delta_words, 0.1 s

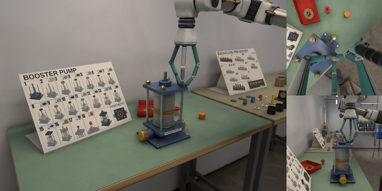R 153 228 857, 0 100 -1, 72 -1 -70, 13, tips 0 -14 198, 11 6 198, -11 7 198. Camera 458, 0 31 95, 100 -1 0

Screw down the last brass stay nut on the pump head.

R up 1 cw 7 close 13t500516494i480488491m519488491
